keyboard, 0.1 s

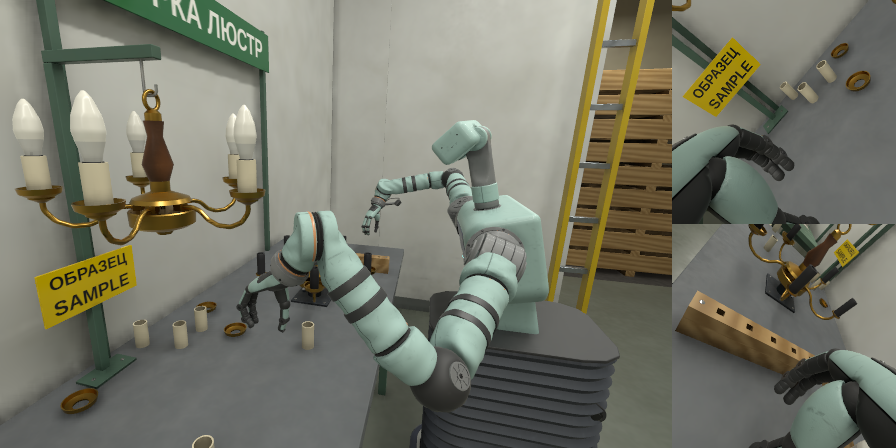R 162 377 1418, 0 100 0, -71 0 -71, 46, tips 13 10 105, 20 68 105, 5 68 106. L -117 318 544, 0 100 1, 95 0 -32, 44, tips 13 -11 105, 20 -68 106, 6 -68 105. Base. Camera 498, 0 24 97, 100 -2 0

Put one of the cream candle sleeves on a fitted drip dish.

L> a10 f10 s19 x1
